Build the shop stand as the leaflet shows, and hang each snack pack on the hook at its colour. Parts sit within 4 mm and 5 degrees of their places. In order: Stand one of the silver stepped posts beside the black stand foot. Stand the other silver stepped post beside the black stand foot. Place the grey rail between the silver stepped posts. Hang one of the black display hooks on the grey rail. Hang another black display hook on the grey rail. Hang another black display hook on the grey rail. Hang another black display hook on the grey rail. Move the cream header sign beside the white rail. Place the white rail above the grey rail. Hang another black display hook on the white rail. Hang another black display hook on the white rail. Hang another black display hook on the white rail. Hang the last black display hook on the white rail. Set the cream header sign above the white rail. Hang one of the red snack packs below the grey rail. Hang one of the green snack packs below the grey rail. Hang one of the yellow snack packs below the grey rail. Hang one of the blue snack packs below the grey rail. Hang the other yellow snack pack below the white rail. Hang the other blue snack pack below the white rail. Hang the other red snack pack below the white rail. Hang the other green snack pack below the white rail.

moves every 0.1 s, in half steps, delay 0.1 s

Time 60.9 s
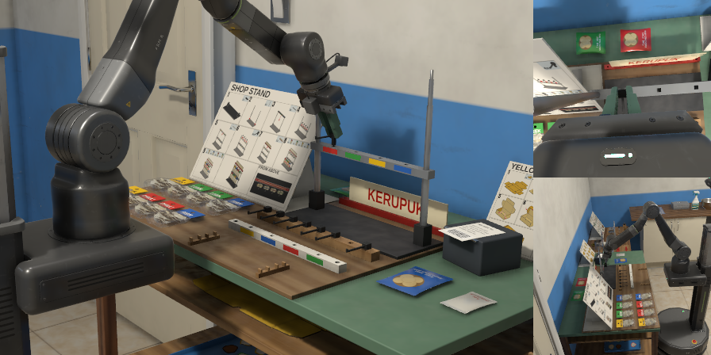C515 R537599726535589529564500423014e456490668

hold
hold
hold
R498502498
R498504498
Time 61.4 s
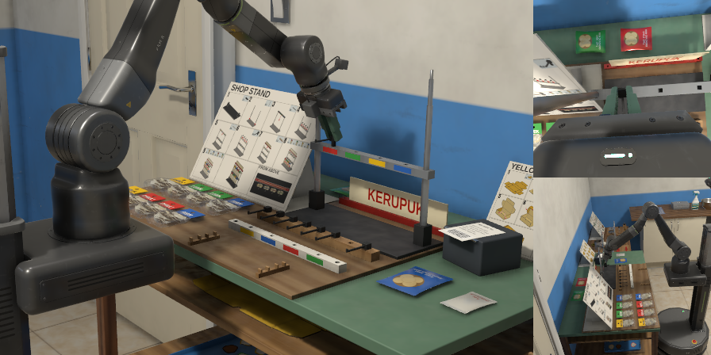C515 R537600726535589529564500423014e456490668

R498508498
R498512498
R498510498
R498506500500500500514
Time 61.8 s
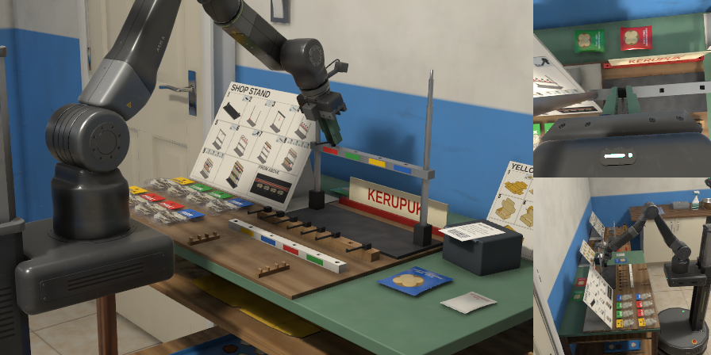C515 R537602726535589529564500423014e457491669

hold
hold
hold
hold
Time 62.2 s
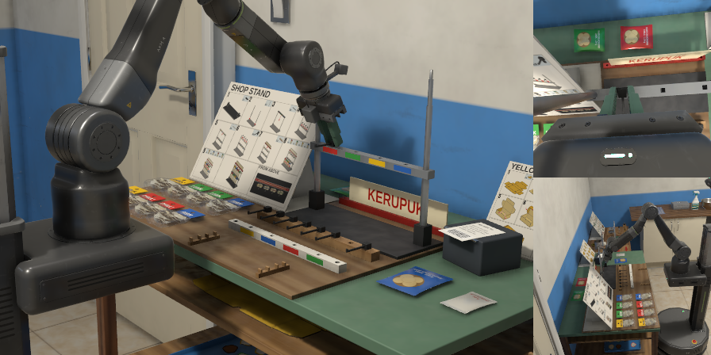C515 R537603726535589529564500423028e457491670

hold
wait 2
R498488498
R497476495
R486468488498500502500
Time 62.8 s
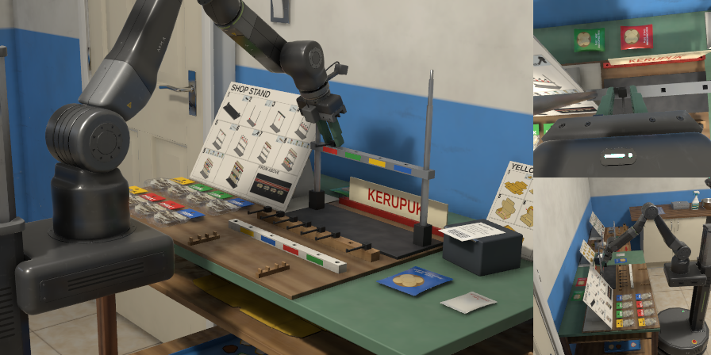C515 R537602726535589529564500423028e457491669

R471466476495500505500
R449474457493500509500
R432486440490500513500
R421496432488500516500
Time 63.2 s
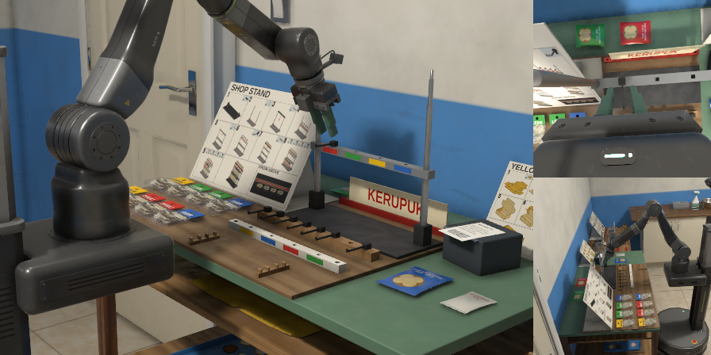C515 R529596719530592525564500423028e449484662

R419506430485500518500
R432528440485502518500
R450550453486502516500
R474578468486500516500
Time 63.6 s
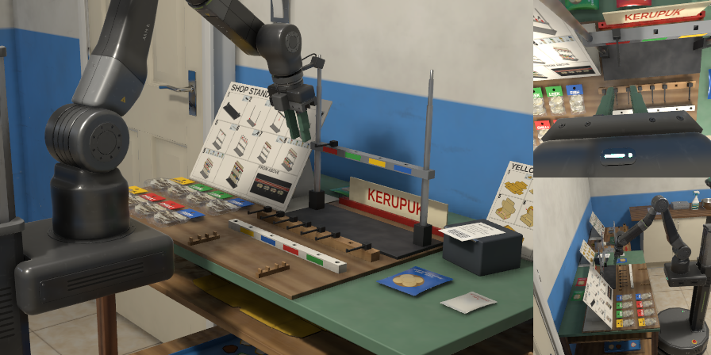C515 R515598707520597517563500422028e445481658

R491598479485500518500
R500606484485500518500
R502602486486500516500
R502588488488500512500
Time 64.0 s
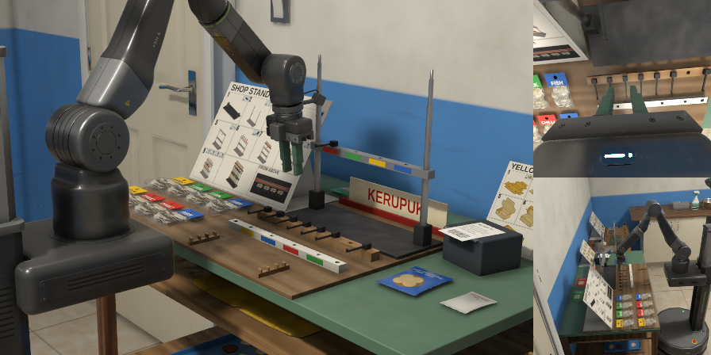C515 R512621701506600504563500422028e459493670

R499572490493500509500
R499546494
R498522498
R498508500
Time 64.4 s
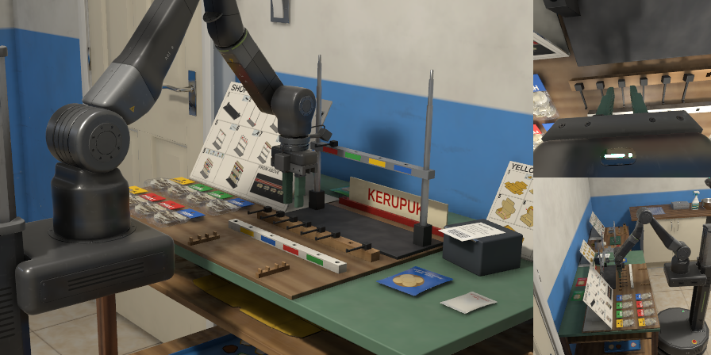C515 R512634700500600500563500422028e465499675

hold
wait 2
R498498498
hold
hold
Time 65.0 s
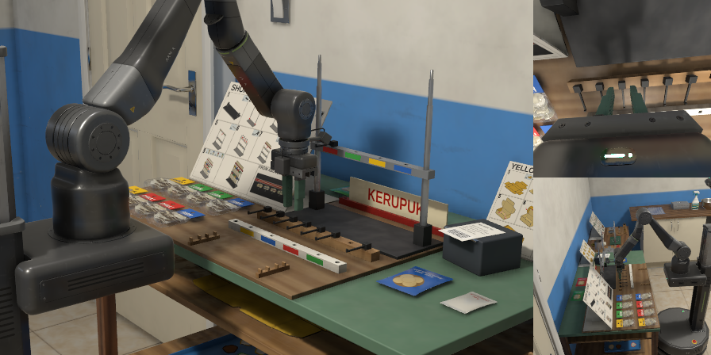C515 R512635700500600500563500422028e465500676

hold
R500504500
R500512500
R500526498
R498534498
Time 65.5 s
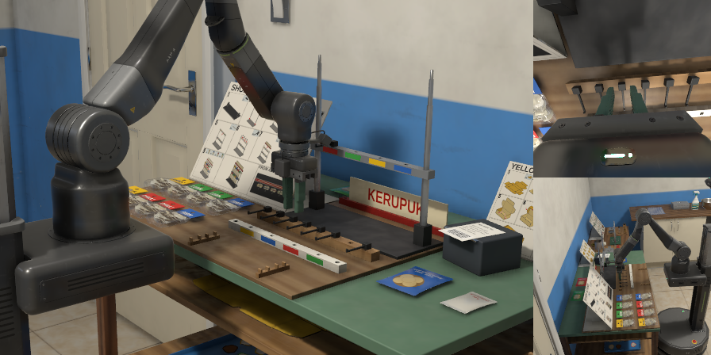C515 R512637700500600500563500422028e466501676

R498526498
R498516500
hold
hold
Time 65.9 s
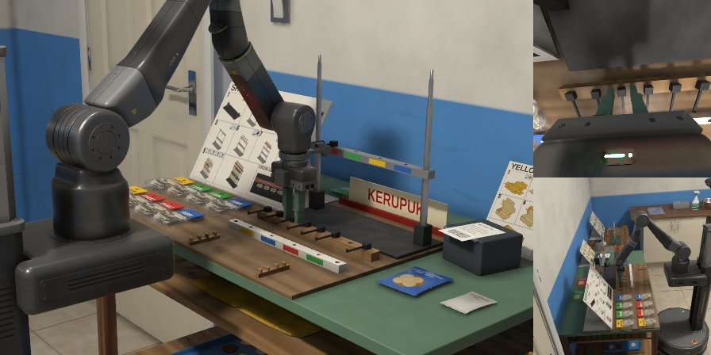C515 R512643700500600500563500422028e469505679

R498498498500500500472
hold
hold
hold
hold
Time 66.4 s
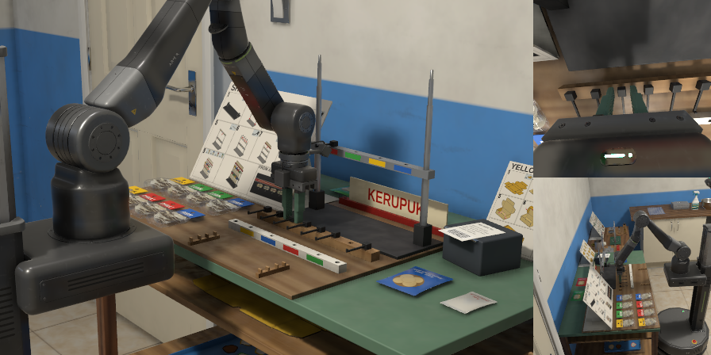C515 R512643700500600500563500422014e469505679

hold
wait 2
R500490500
R500478500
R500462500
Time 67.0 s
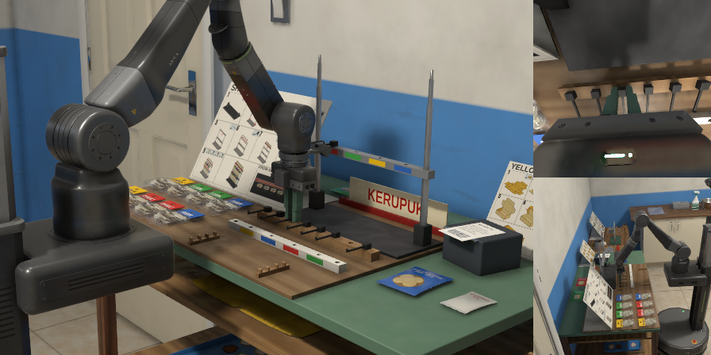C515 R512642700500600500563500422014e468503678

R504448501
R518434504
R529426508
R545418512
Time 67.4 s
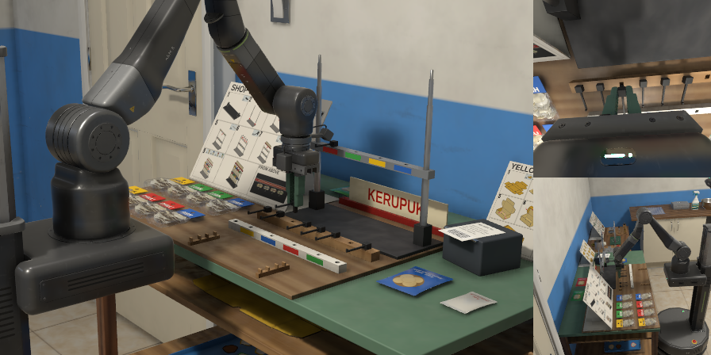C515 R514631700500600500563500422014e465498674

R555414514
R558414516
R562418519
R568424520
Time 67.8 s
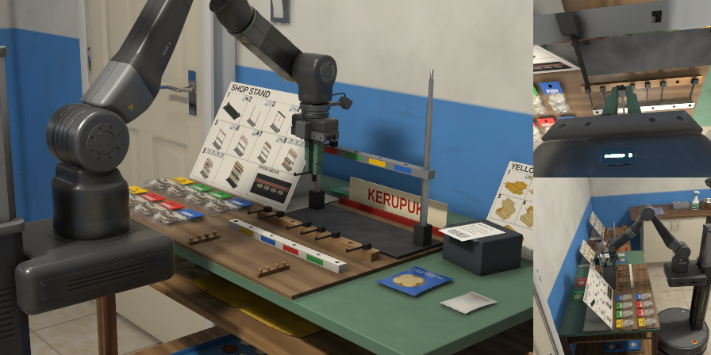C515 R527611704500600500563500422014e464494668

R574432520
R572446520
R566460519
R546482515
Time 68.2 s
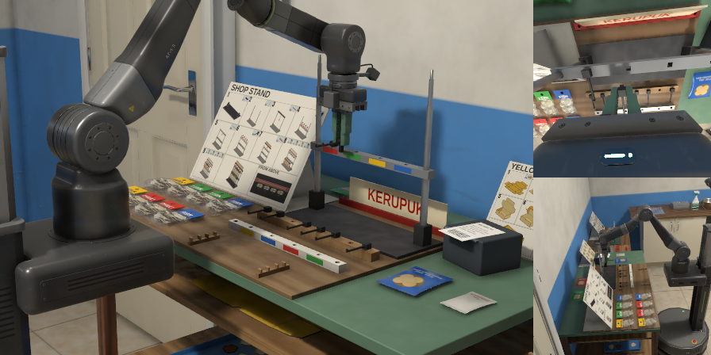C515 R543597709500600500563500422014e470499670

R527500508
R510508501
R502508498
R498504500
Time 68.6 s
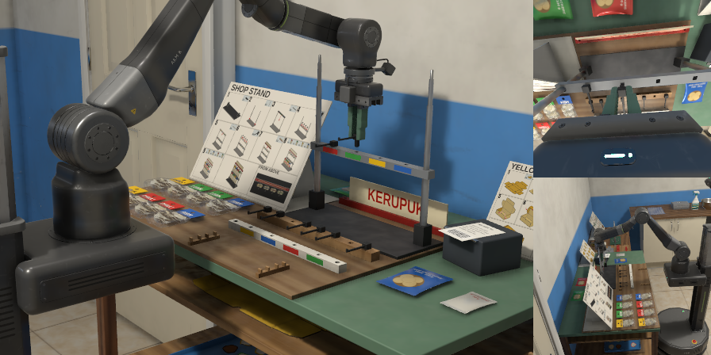C515 R548597711500600500563500422014e473502671

hold
hold
R498498498
hold
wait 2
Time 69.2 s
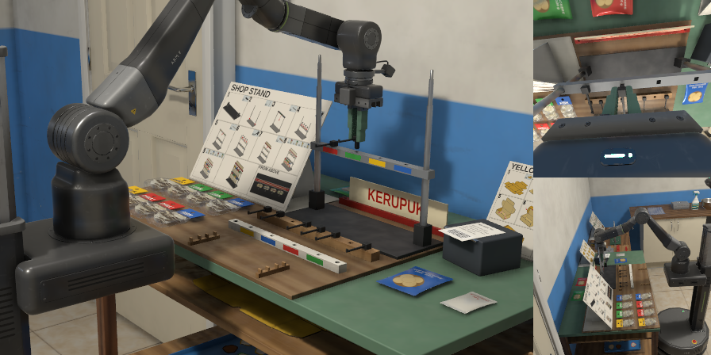C515 R548598711500600500563500422014e473502671

hold
R498500498
R498502498502500500500
R498508498
R496512497
R496512499
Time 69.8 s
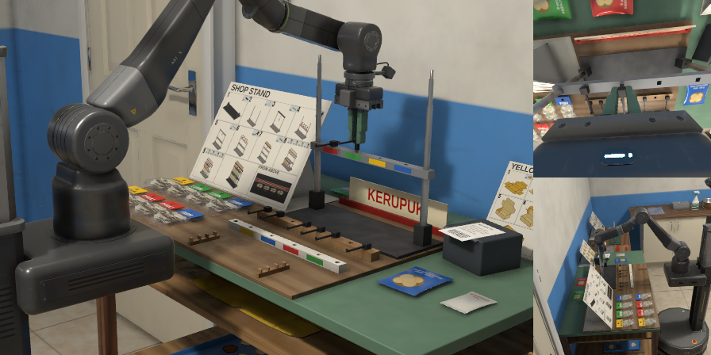C515 R548599710500600501563501422014e473502671

R498508500
hold
R498502498
R498500498
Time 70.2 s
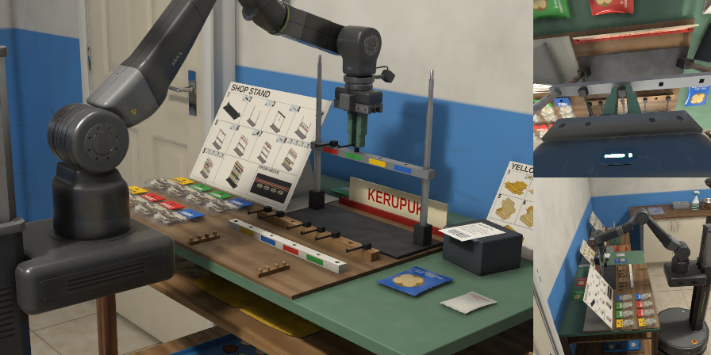C515 R548601710500600501563501422014e474503671

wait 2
R498500500
R498504500
R498510500
R498512498
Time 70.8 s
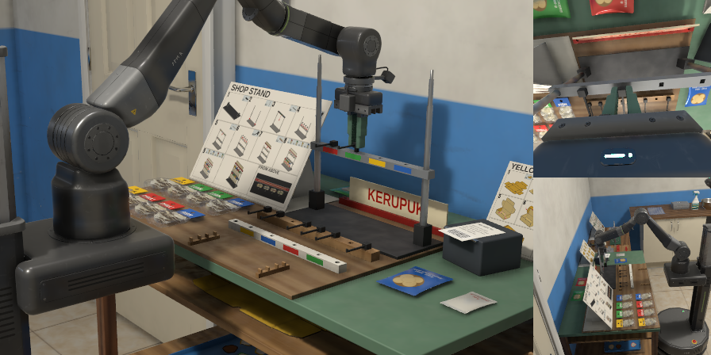C515 R548602710500600501563501422014e474503671

R498510498
R498506498500500498514
R498502500
hold
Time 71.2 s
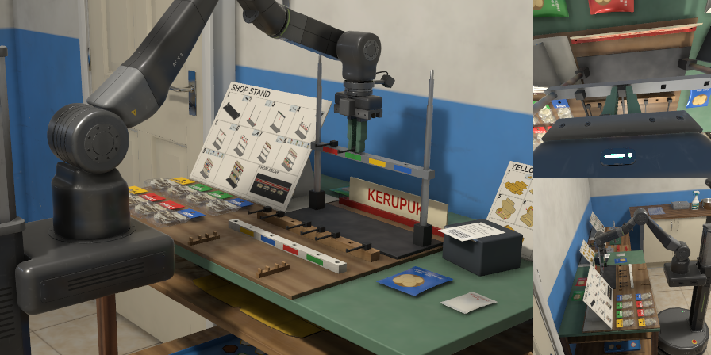C515 R548604710500600501563500422014e474504672

hold
hold
hold
hold
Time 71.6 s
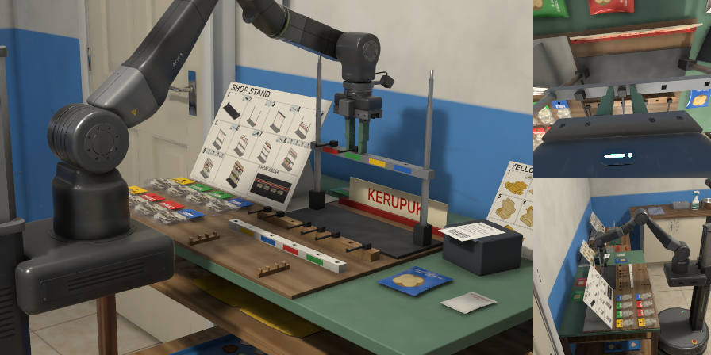C515 R548604710501600501563500422028e474504672

hold
R498488498
R496478497
R489466488
R479462477
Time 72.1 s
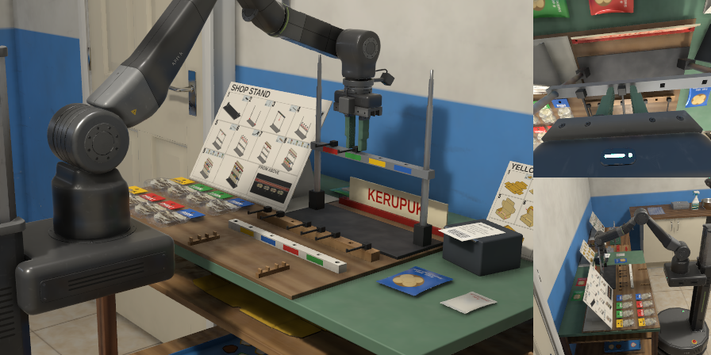C515 R548601710501600501563500422028e473501670

R459468458
R443478444
R433484432
R429490428
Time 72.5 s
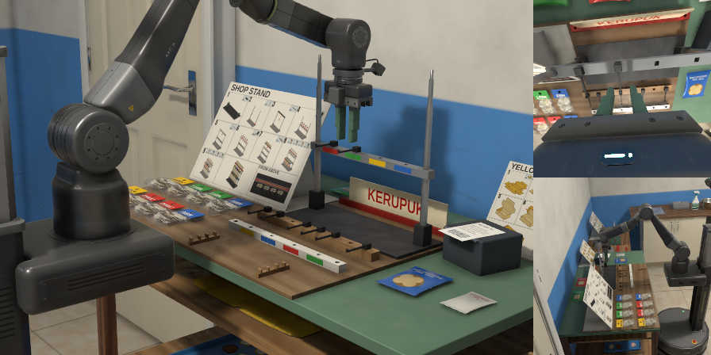C515 R540596702501600501563500422028e466494664

R433500430
R440512437498500502500
R460536452
R480560467
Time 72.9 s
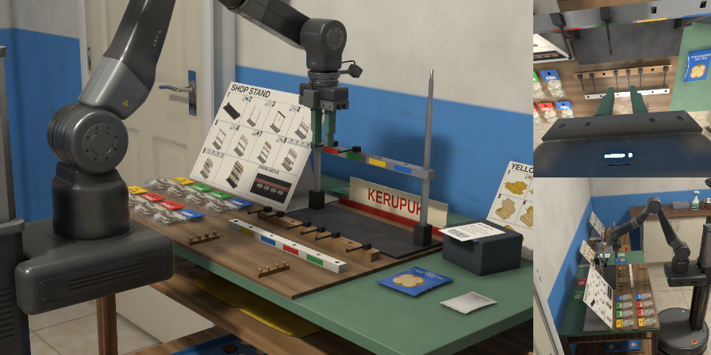C515 R525597686501600500563500422028e456484655

R499584482
R507596491
R511600493
R511596493
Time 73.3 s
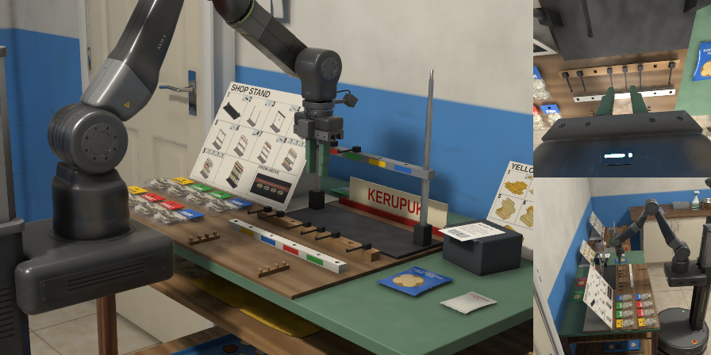C515 R524613682500600500563500422028e463489659

R507582495500502500500
R505566497
R502542498
R500522500
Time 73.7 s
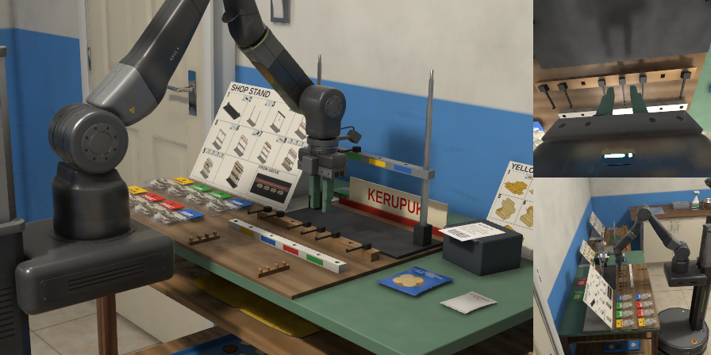C515 R527633681499600500562500422028e475500665

R498506500
hold
hold
hold
